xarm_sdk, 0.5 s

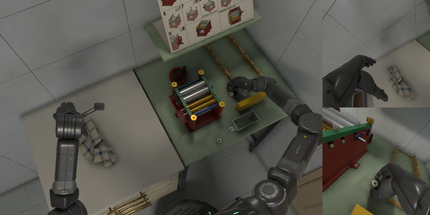R 475 -546 18, 0 26 -97, 100 -2 0, 20, tips 15 22 124, 16 71 125, 7 44 74, -10 41 66, -21 39 60. L 596 153 387, 0 0 -100, -100 0 0, 96, tips 15 12 123, 21 -106 124, 4 -106 125, -13 -107 122, -28 -104 102. Base. Camera 95 93 1329, 36 -21 -91, -56 -83 -3
right.set_servo_cartesian([474.6, -546.0, 17.9, -179.9, -14.9, 88.7])
right.set_gripper_position(177)
right.move_thumb(14.9, 22.4, 124.2)
right.move_index(15.6, 71.0, 125.1)
right.move_middle(6.6, 43.8, 74.4)
right.move_ring(-9.8, 40.6, 66.3)
right.move_little(-21.4, 39.0, 59.8)
left.set_servo_cartesian([596.2, 152.7, 387.1, 179.9, 0.1, -90.0])
left.set_gripper_position(850)
left.move_thumb(15.1, 12.0, 123.1)
left.move_index(21.1, -105.7, 124.2)
left.move_middle(4.0, -106.2, 125.3)
left.move_ring(-12.5, -106.9, 121.5)
left.move_little(-28.1, -104.4, 102.2)
base.move(0.0, 0.0, 0.0)

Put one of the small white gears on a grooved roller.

right.set_servo_cartesian([473.7, -546.3, 16.4, -179.9, -14.9, 88.6])
right.set_gripper_position(112)
right.move_thumb(14.9, 27.4, 124.2)
right.move_index(14.6, 67.0, 125.1)
right.move_middle(6.1, 43.8, 74.2)
right.move_ring(-9.8, 40.6, 65.9)
right.move_little(-21.1, 39.0, 59.3)
left.set_servo_cartesian([596.3, 152.5, 387.1, 179.9, 0.0, -90.0])
left.move_thumb(15.0, 11.9, 123.1)
base.move(0.0, -0.2, 0.0)
